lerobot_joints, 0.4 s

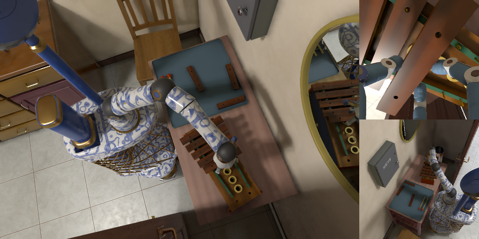R joints 15 49 -51 75 37 74 11, 457 -380 196, 0 1 -100, 22 -98 -1, 38, tips 0 -32 146, 20 14 145, -21 14 145. Torso joints 547. Base. Camera 340 -539 1400, -1 33 -94, 95 -30 -11
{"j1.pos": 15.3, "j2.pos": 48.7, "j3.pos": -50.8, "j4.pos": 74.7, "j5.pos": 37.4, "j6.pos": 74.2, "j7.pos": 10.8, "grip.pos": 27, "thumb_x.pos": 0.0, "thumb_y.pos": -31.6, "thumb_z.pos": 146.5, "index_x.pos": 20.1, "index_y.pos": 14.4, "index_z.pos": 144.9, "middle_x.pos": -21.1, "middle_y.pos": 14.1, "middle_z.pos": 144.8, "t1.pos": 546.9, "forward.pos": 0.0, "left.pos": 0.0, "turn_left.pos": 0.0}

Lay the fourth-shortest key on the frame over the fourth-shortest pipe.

{"j1.pos": 15.9, "j2.pos": 49.3, "j3.pos": -50.2, "j4.pos": 75.1, "j5.pos": 38.1, "j6.pos": 72.9, "j7.pos": 10.2, "grip.pos": 16, "thumb_x.pos": 0.0, "thumb_y.pos": -23.4, "thumb_z.pos": 144.5, "index_x.pos": 17.7, "index_y.pos": 9.5, "index_z.pos": 143.6, "middle_x.pos": -18.4, "middle_y.pos": 10.2, "middle_z.pos": 143.0, "t1.pos": 546.9, "forward.pos": 0.1, "left.pos": -0.1, "turn_left.pos": 0.0}
